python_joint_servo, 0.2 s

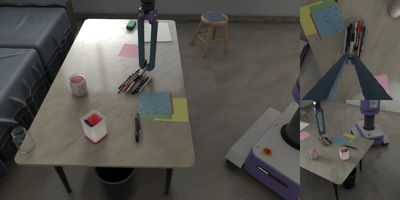R joints 62 65 72 0 42 -81, 434 -770 539, 0 -2 -100, 32 -95 2, 15. Torso joints 15. Camera 1172 7 1264, -52 -53 -68, -72 70 1
arm.servo_j([1.087, 1.135, 1.253, -0.004, 0.737, -1.414])
arm.gripper.move(0.015)
torso.move(0.015)

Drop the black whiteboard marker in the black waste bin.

arm.servo_j([1.087, 1.137, 1.245, -0.005, 0.752, -1.413])
arm.gripper.move(0.009)
